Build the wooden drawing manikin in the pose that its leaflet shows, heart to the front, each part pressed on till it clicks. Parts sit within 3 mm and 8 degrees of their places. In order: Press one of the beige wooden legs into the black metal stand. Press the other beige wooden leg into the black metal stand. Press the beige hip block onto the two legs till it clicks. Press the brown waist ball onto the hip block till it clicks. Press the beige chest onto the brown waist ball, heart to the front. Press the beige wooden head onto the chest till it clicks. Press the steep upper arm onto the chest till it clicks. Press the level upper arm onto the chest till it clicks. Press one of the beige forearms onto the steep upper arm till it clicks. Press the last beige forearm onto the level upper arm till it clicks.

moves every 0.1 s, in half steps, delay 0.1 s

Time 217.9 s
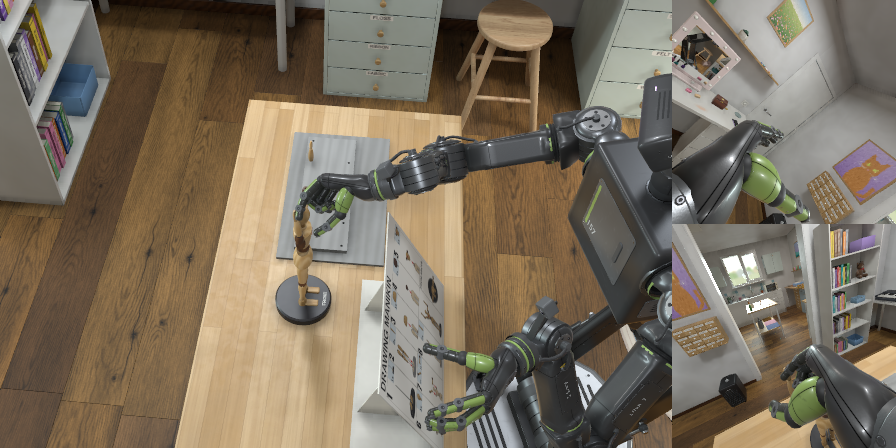C552 R493798480442561446427491568019t515522624i516570625m506543574r490540566l479540559e564820542 L542777390400497502502509600096t515512623i521394624m504394625r487393622l472396602e618849394

R501504502
R501504502i499502500
R501506502
R501506502i499503500
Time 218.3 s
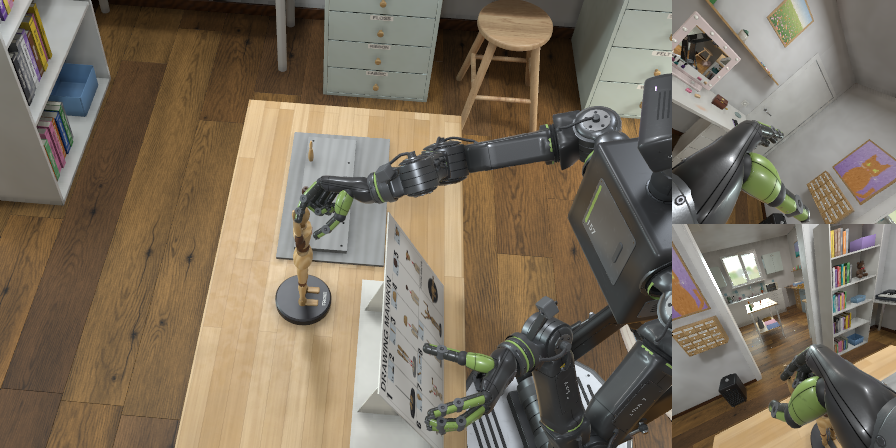C552 R493799480442561446427491568020t515522624i515570626m506543574r490540566l479540559e564821542 L542777390400497502502509600096t515512623i521394624m504394625r487393622l472396602e618849394

R501504502
R501504502
R500506500
R500506500
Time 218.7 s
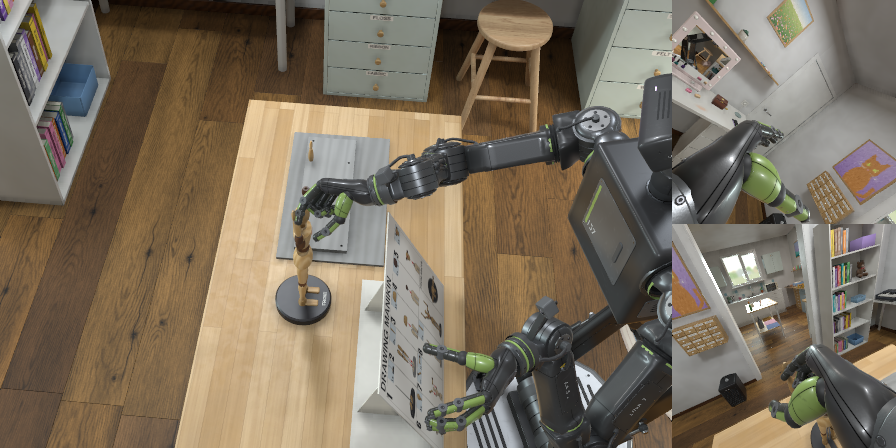C552 R493800480442561446427491568020t515522624i515571625m506543575r490540566l479540559e565822542 L542777390400497502502509600096t515512623i521394624m504394625r487393622l472396602e618849394

R501506502i500503500
R501506502
R501506502i500504500
R500506500
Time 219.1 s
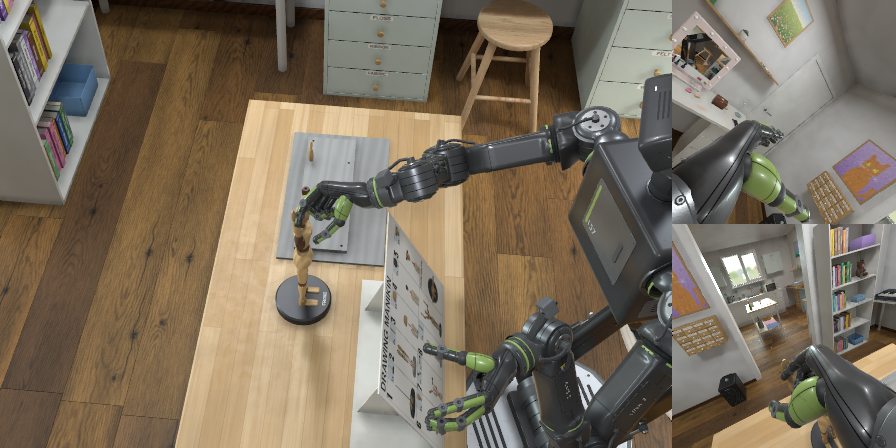C552 R493802479442561446427491568020t515522624i515571625m506543575r490540566l479540559e565823542 L542777390400497502502509600096t515512623i521394624m504394625r487393622l472396602e618849394

R501500502i499503500
R499494504
R499488504
R502486506
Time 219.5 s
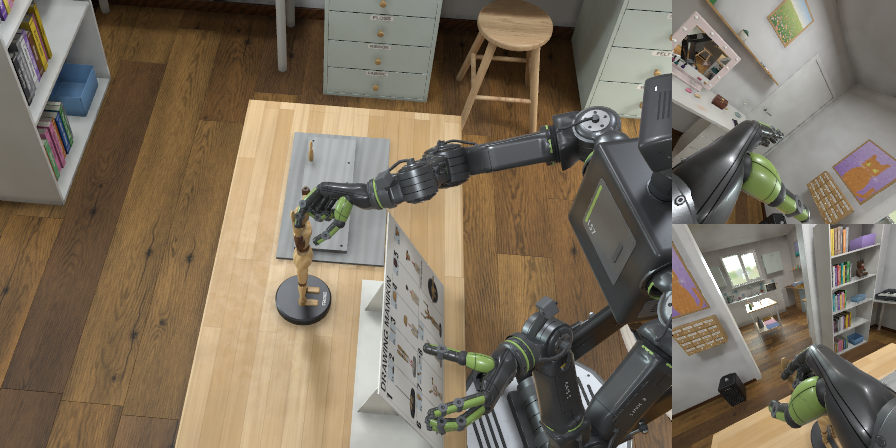C552 R493802479442561446427491568020t515522624i515572625m506543575r490540566l479540559e565823542 L542777390400497502502509600096t515512623i521394624m504394625r487393622l472396602e618849394

R504484505
R502486506
R501490504i500502501
R501494504
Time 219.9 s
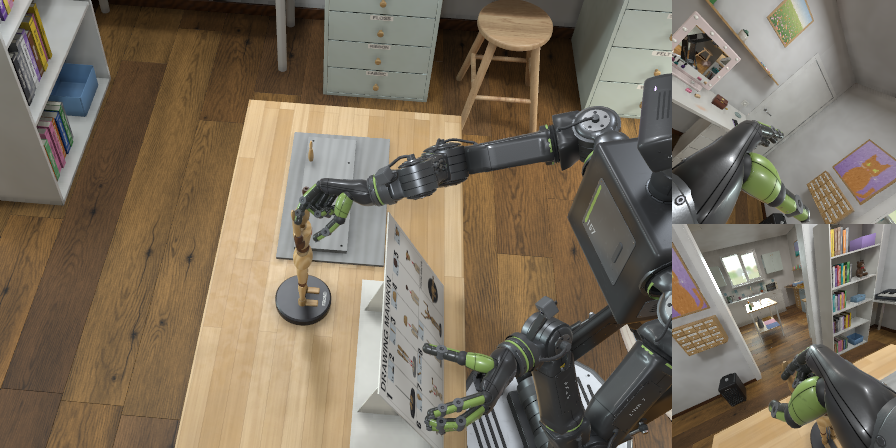C552 R493800480442562446427491568020t515522624i515572625m506543575r490540566l479540559e565822542 L542777390400497502502509600096t515512623i521394624m504394625r487393622l472396602e618849394

hold
hold
hold
Ri500502500
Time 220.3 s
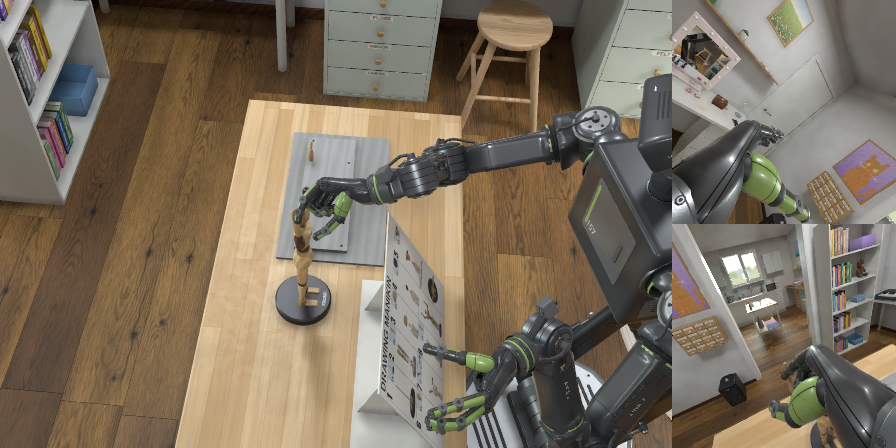C552 R493800480442561446427491568020t515522624i515571626m506543574r490540566l479540559e565822542 L542777390400497502502509600096t515512623i521394624m504394625r487393622l472396602e618849394

hold
R504492505
R504488505e497490505
R504488505
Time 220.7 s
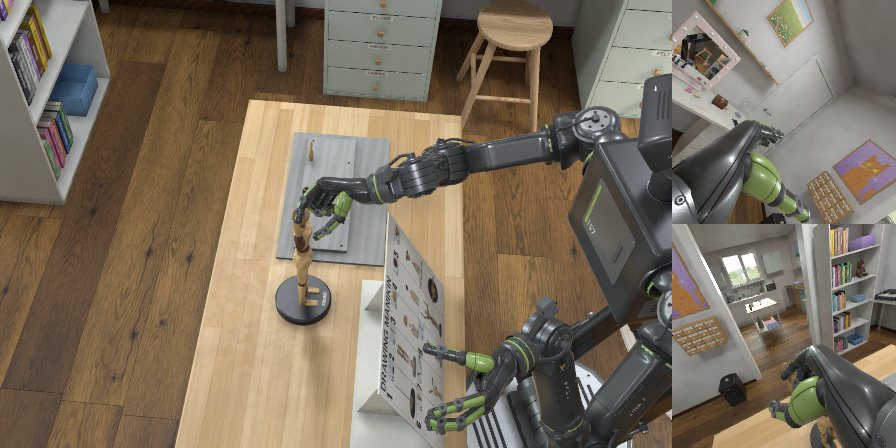C552 R493799480442561446427491568020t515522624i515571626m506543574r490540566l479540559e565821542 L542777390400497502502509600096t515512623i521394624m504394625r487393622l472396602e618849394

R504490505
R504488505
R504488505
R504488505
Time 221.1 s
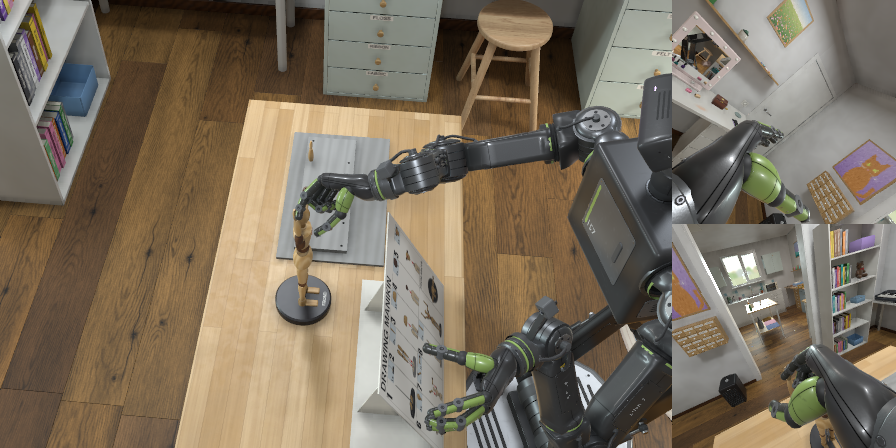C552 R493797480442561446427491568020t515522624i515571626m506543574r490540566l479540559e564820542 L542777390400497502502509600096t515512623i521394624m504394625r487393622l472396602e618849394

R504488507
R504488507
R504488505
R504488505
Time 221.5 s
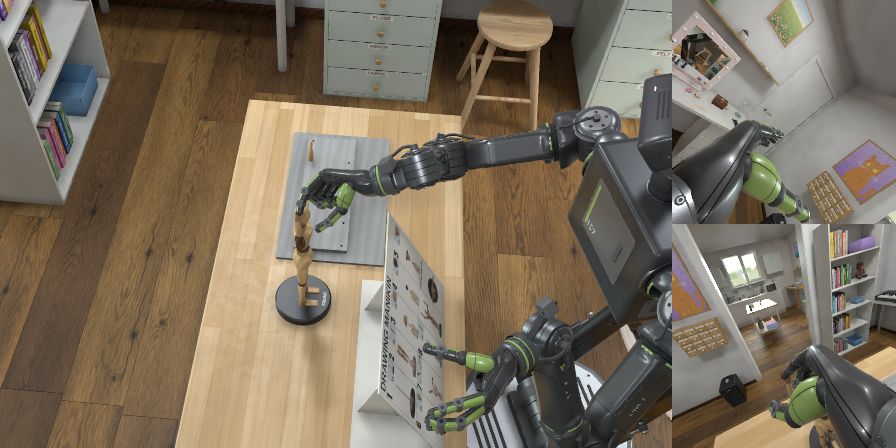C552 R494795481442561446427491568021t515522624i515572626m506543575r490540566l479540559e564819542 L542777390400497502502509600096t515512623i521394624m504394625r487393622l472396602e618849394

hold
R501500502i500499500
R500506500
R499508498
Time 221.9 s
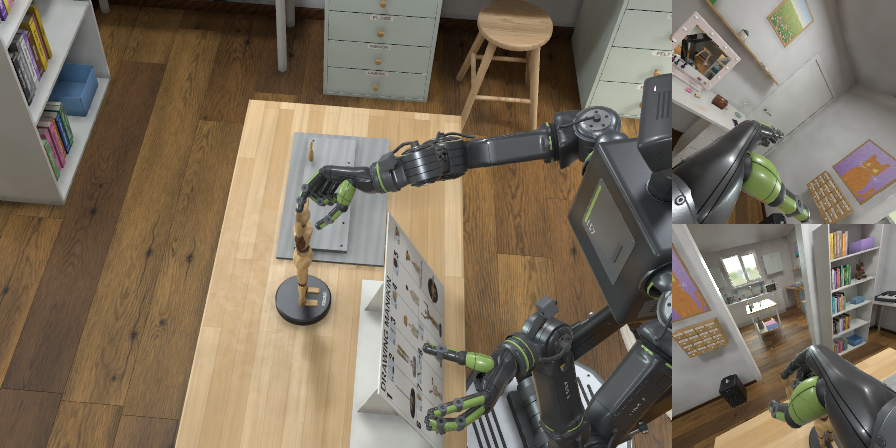C552 R494794482442561446427491568021t515522624i515573626m506543575r490540566l479540559e564818542 L542777390400497502502509600096t515512623i521394624m504394625r487393622l472396602e618849394

R497508499i500499500
R498508501
R498508501
R500506500
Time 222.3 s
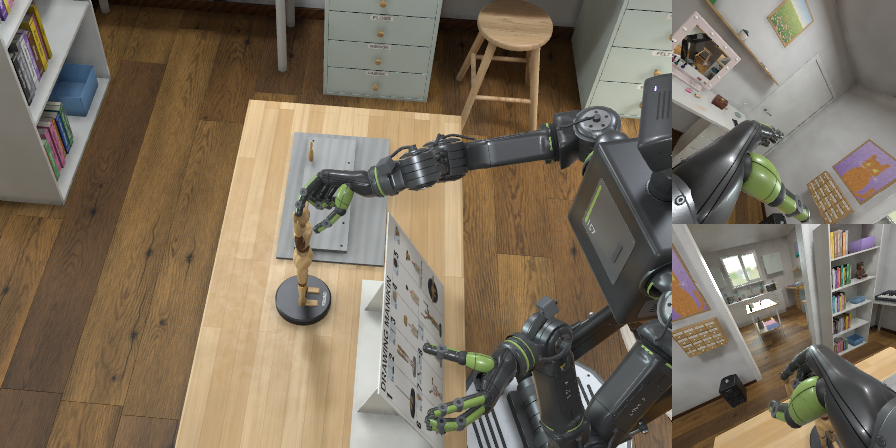C552 R493796481442561446427491568020t515522624i515571626m506543575r490540566l479540559e564819542 L542777390400497502502509600096t515512623i521394624m504394625r487393622l472396602e618849394

R500506500
R500506500i499501500
R500506500
R501506502i499502500
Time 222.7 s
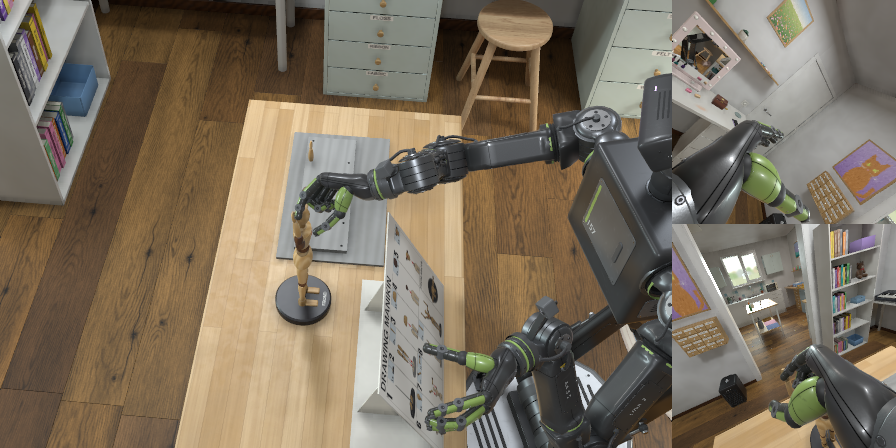C552 R493797480442561446427491568019t515522624i515570625m506543575r490540566l479540559e564820542 L542777390400497502502509600096t515512623i521394624m504394625r487393622l472396602e618849394

R501506502
R501504502i499503500
R501504502
R501504502
